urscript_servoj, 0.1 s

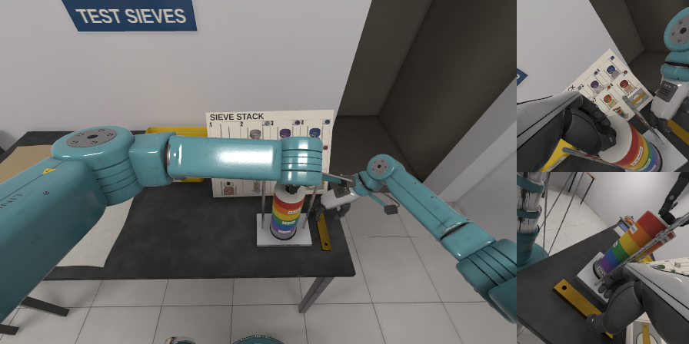R joints 41 31 -40 66 81 -76 -81, 474 -214 847, 0 0 -100, -2 100 0, 42, tips 15 18 124, 21 76 125, 4 76 125. L joints 80 1 -91 95 37 -91 95, 461 -82 1023, 3 -4 -100, -100 -2 -3, 15, tips 15 -31 125, 21 -61 126, 4 -61 125. Torso joints 393. Base. Head 0 48. Camera 120 0 1448, 67 0 -74, 0 -100 0
servoj([0.7076, 0.5365, -0.6915, 1.1473, 1.4167, -1.3251, -1.4057]) # right
rq_move(142) # right
set_thumb([0.015, 0.018, 0.124]) # right
set_index([0.021, 0.076, 0.125]) # right
set_middle([0.004, 0.076, 0.125]) # right
servoj([1.3982, 0.0236, -1.5848, 1.6502, 0.6499, -1.5852, 1.6570]) # left
rq_move(215) # left
set_thumb([0.015, -0.031, 0.125]) # left
set_index([0.021, -0.061, 0.126]) # left
set_middle([0.004, -0.061, 0.125]) # left
set_torso([0.393])
set_base([0.000, 0.000, 0.0000])
set_head([0.0007, 0.8393])

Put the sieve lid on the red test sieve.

servoj([0.7075, 0.5367, -0.6914, 1.1481, 1.4167, -1.3253, -1.4053]) # right
rq_move(141) # right
servoj([1.3978, 0.0236, -1.5859, 1.6510, 0.6478, -1.5852, 1.6583]) # left
rq_move(200) # left
set_thumb([0.015, -0.027, 0.125]) # left
set_index([0.021, -0.064, 0.126]) # left
set_middle([0.004, -0.064, 0.125]) # left
set_base([0.000, 0.000, 0.0001])
